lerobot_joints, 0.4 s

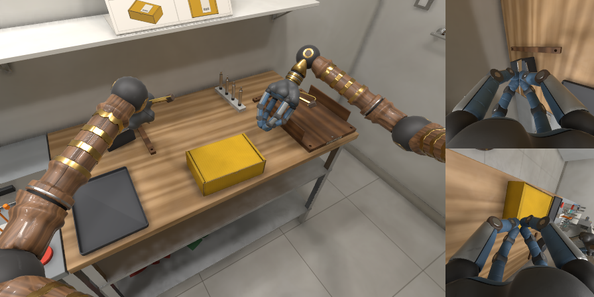R joints 46 57 -62 80 97 -99 -30, 714 -199 990, -20 68 -71, 54 67 50, 8, tips 0 -14 179, 14 0 179, 0 13 179, -14 0 179. L joints 46 73 -81 98 43 -68 90, 907 216 1058, 70 -9 -71, -59 -64 -50, 2, tips 0 10 179, 11 -1 178, 0 -12 177, -11 -1 179. Torso joints 345. Base. Camera 164 308 1607, 60 -36 -72, -49 -87 3
{"right_j1.pos": 46.3, "right_j2.pos": 57.1, "right_j3.pos": -62.1, "right_j4.pos": 80.4, "right_j5.pos": 96.7, "right_j6.pos": -99.5, "right_j7.pos": -30.4, "right_grip.pos": 4, "right_thumb_x.pos": 0.0, "right_thumb_y.pos": -13.6, "right_thumb_z.pos": 179.2, "right_index_x.pos": 14.1, "right_index_y.pos": -0.3, "right_index_z.pos": 179.0, "right_middle_x.pos": 0.0, "right_middle_y.pos": 13.5, "right_middle_z.pos": 178.9, "right_ring_x.pos": -14.1, "right_ring_y.pos": -0.2, "right_ring_z.pos": 178.9, "left_j1.pos": 46.2, "left_j2.pos": 72.8, "left_j3.pos": -81.2, "left_j4.pos": 98.1, "left_j5.pos": 43.0, "left_j6.pos": -67.5, "left_j7.pos": 90.4, "left_grip.pos": 1, "left_thumb_x.pos": 0.0, "left_thumb_y.pos": 9.6, "left_thumb_z.pos": 178.7, "left_index_x.pos": 11.3, "left_index_y.pos": -1.0, "left_index_z.pos": 177.9, "left_middle_x.pos": 0.1, "left_middle_y.pos": -11.8, "left_middle_z.pos": 176.7, "left_ring_x.pos": -10.9, "left_ring_y.pos": -0.8, "left_ring_z.pos": 178.6, "t1.pos": 345.2, "forward.pos": 0.0, "left.pos": 0.0, "turn_left.pos": 0.0}

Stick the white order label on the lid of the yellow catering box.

{"right_j1.pos": 44.8, "right_j2.pos": 57.8, "right_j3.pos": -62.1, "right_j4.pos": 78.7, "right_j5.pos": 97.1, "right_j6.pos": -100.0, "right_j7.pos": -32.3, "right_grip.pos": 4, "right_thumb_x.pos": 0.0, "right_thumb_y.pos": -13.6, "right_thumb_z.pos": 179.2, "right_index_x.pos": 13.9, "right_index_y.pos": -0.3, "right_index_z.pos": 179.0, "right_middle_x.pos": 0.1, "right_middle_y.pos": 13.7, "right_middle_z.pos": 179.0, "right_ring_x.pos": -13.9, "right_ring_y.pos": -0.1, "right_ring_z.pos": 178.9, "left_j1.pos": 44.1, "left_j2.pos": 73.9, "left_j3.pos": -82.1, "left_j4.pos": 106.9, "left_j5.pos": 44.8, "left_j6.pos": -75.3, "left_j7.pos": 95.9, "left_grip.pos": 0, "left_thumb_x.pos": 0.0, "left_thumb_y.pos": 0.3, "left_thumb_z.pos": 173.4, "left_index_x.pos": -0.7, "left_index_y.pos": -1.0, "left_index_z.pos": 169.9, "left_middle_x.pos": 0.2, "left_middle_y.pos": -1.0, "left_middle_z.pos": 170.5, "left_ring_x.pos": 3.9, "left_ring_y.pos": 0.2, "left_ring_z.pos": 169.7, "t1.pos": 345.3, "forward.pos": -0.1, "left.pos": 0.0, "turn_left.pos": 0.0}
